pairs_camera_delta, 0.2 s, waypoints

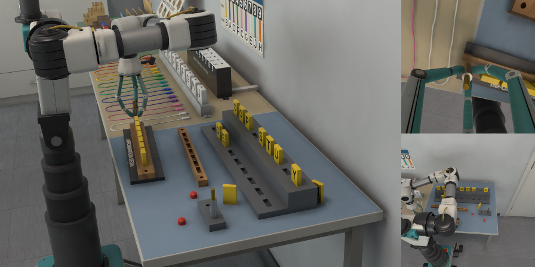R -222 -71 1948, 6 89 45, -4 45 -89, 13, tips 0 -14 200, 11 6 200, -11 6 200. Base. Camera 813, -6 -91 -42

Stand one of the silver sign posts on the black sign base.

position x=+0 y=+5 z=+3 grip=-12 thumb thumb_x=+0 thumb_y=+8 thumb_z=-2 index index_x=-13 index_y=-6 index_z=-5 middle middle_x=+14 middle_y=-8 middle_z=-6 | base forward=+0 left=+0 turn_left=+0.0
